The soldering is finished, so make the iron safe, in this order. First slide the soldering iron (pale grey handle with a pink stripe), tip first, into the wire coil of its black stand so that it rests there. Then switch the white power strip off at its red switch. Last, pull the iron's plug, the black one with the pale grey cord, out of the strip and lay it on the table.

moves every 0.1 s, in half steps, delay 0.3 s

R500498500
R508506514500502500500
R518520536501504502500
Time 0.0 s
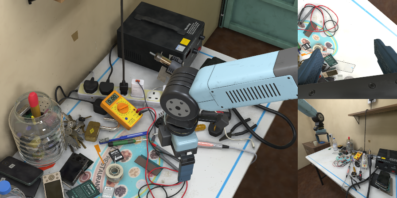C548 R524740414500600500526500404094e614626379

R530536559499508503500
R536548574499510503500
R540554585499512503500
R543556586499512503500
R543554586502512503500
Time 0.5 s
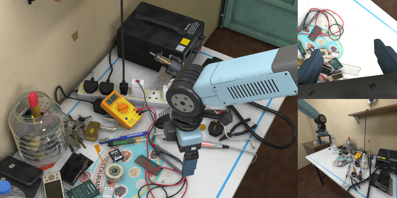C548 R528746423499600500522500403094e613627381

R543554586502512503500
R541554587501512502500
R541554587499512503500
R543554586500512504500
R544554588502514503500
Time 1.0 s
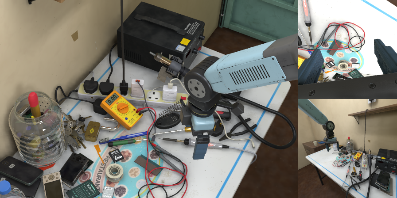C548 R539761446496600500512500401094e605629389

R541554587501512502500
R541554587501512502500
R543556586500512504500
R543554586500512504500
R537548575501510502500
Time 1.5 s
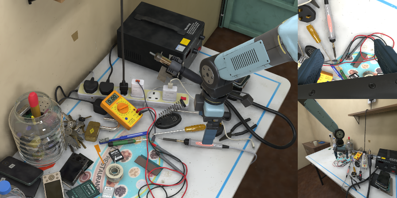C548 R548774466494600500502500400094e596634405

R529536560501508502500
R518522536501506502500
R509508516
hold
hold
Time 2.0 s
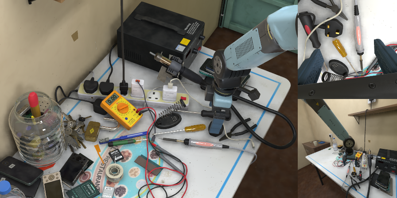C548 R558788488491600500491499400094e591642423

hold
hold
R500496500
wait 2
R501500497500500500460
R494516485500500500460
R488534470500502500460
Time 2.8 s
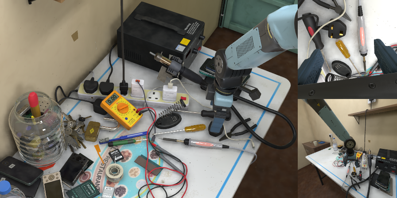C548 R559789489491600501491500400094e591643425

R483548461500502500460
R485552460500500500467
R487558473500500500500
R491558484
R494554494
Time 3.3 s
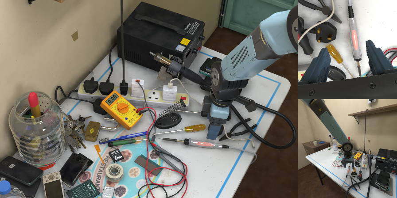C548 R556797482491600501490500401062e588645426

R496544497
R498526501
hold
hold
R500496500500500500460
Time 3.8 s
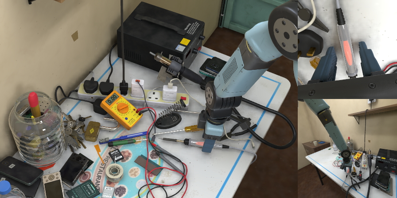C548 R554811479491600501490500401042e582652435

R500498500500500500460
R500498500500500500460
R500498500500500500463
hold
hold
hold
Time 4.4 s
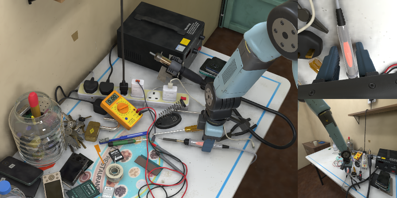C548 R554811479491600501490500401028e582653436

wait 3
R500468500500498500500
R504436503501496497500
R508408510501490493500
R514402524500486488500
R529412552502480483500
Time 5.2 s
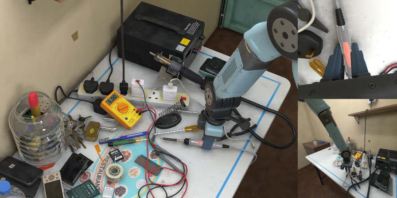C548 R554810479492600501490500400017e582652434

R545434578504474479500
R552452594504470477500
R555458600504468475500
R554462601504468475500
R554462601505470476500
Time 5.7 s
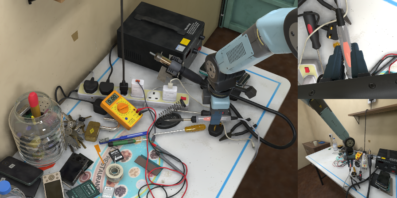C548 R558790487501600502503502400017e586644423

R554464601505470476500
R548470595504472477500
R515496565503480485500
R489520534502490492500
R481520511
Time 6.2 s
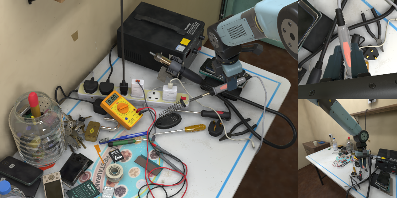C548 R572779513520598508531502405017e584648430

hold
R500498500
hold
hold
hold
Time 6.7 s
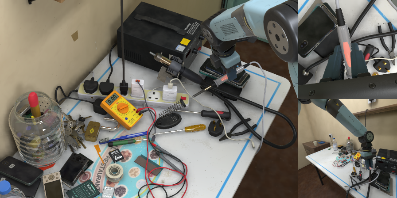C548 R573780525528595513542500409017e580653435

hold
hold
hold
hold
hold
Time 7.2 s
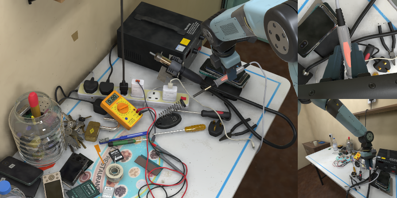C548 R573780525528595513542500409017e580653435

hold
hold
hold
hold
hold
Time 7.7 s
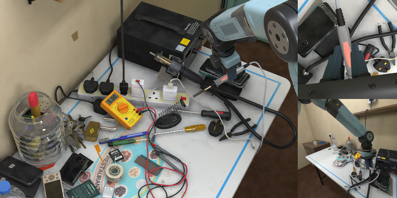C548 R573780525528595513542500409017e580653435

hold
hold
hold
hold
hold
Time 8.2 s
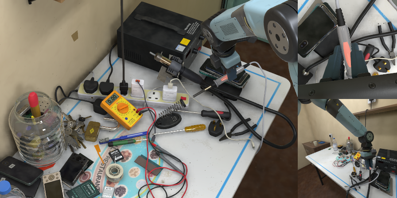C548 R573780525528595513542500409017e580653435

hold
hold
hold
hold
hold
